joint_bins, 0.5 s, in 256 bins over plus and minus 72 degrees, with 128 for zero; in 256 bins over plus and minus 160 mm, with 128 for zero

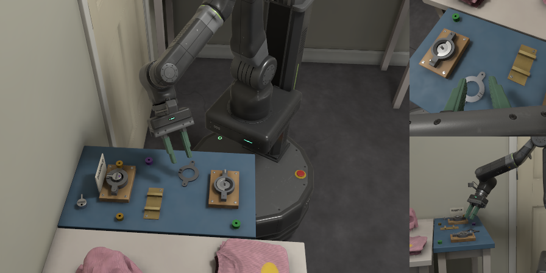R joints 6 21 91 42 58 95, 530 26 858, 32 53 -78, 86 -52 0, 35. Torso joints 253. Base. Camera 1190 514 1792, -58 -37 -72, -53 85 0

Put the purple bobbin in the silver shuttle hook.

142 128 131 126 114 143 81 128 128 128 128
